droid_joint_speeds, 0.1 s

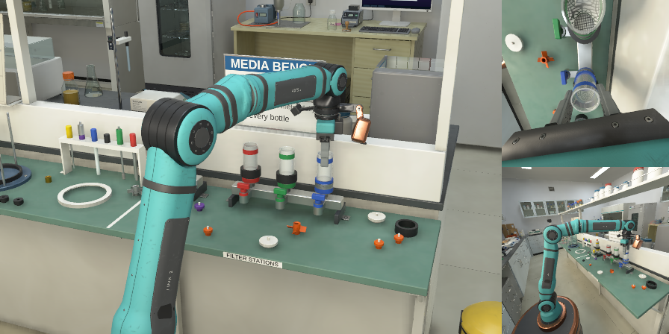R joints 19 12 83 0 84 61, 747 -237 173, 0 0 -100, 98 18 0, 43. Camera -781 -561 796, 87 31 -38, 33 -94 -1

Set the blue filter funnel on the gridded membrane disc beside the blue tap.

[0.01, 0.01, 0.01, 0.00, -0.02, -0.01, 0.64]
